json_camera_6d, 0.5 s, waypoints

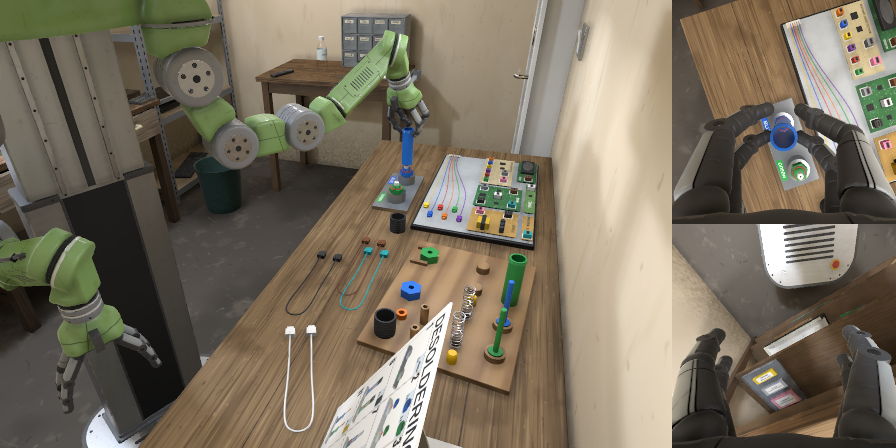R -397 268 807, 3 86 52, 78 -34 53, 126, tips 18 -74 147, 18 74 147, -18 74 147, -18 -74 147. L 216 -279 1321, 31 61 73, 75 32 -58, 22, tips 18 19 147, 18 -19 147, -18 -21 147, -18 21 147. Base. Camera 1427, -3 -86 -51
{"right": {"position": [-0.397, 0.268, 0.807], "rotation": [-0.629, -0.384, 0.676, 0.777, -0.344, 0.527], "gripper": 0.126, "thumb": [0.018, -0.074, 0.147], "index": [0.018, 0.074, 0.147], "middle": [-0.018, 0.074, 0.147], "ring": [-0.018, -0.074, 0.147]}, "left": {"position": [0.216, -0.279, 1.321], "rotation": [0.584, -0.727, 0.362, 0.752, 0.315, -0.579], "gripper": 0.022, "thumb": [0.018, 0.019, 0.147], "index": [0.018, -0.019, 0.147], "middle": [-0.018, -0.021, 0.147], "ring": [-0.018, 0.021, 0.147]}, "base": [0.000, 0.000, 0.000]}

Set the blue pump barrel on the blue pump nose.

{"right": {"position": [-0.397, 0.268, 0.807], "rotation": [-0.629, -0.384, 0.676, 0.777, -0.345, 0.526], "gripper": 0.126, "thumb": [0.018, -0.074, 0.147], "index": [0.018, 0.074, 0.147], "middle": [-0.018, 0.074, 0.147], "ring": [-0.018, -0.074, 0.147]}, "left": {"position": [0.217, -0.269, 1.330], "rotation": [0.583, -0.728, 0.361, 0.752, 0.315, -0.580], "gripper": 0.022, "thumb": [0.018, 0.019, 0.147], "index": [0.018, -0.019, 0.147], "middle": [-0.018, 0.001, 0.139], "ring": [-0.018, -0.002, 0.138]}, "base": [0.000, 0.000, 0.000]}
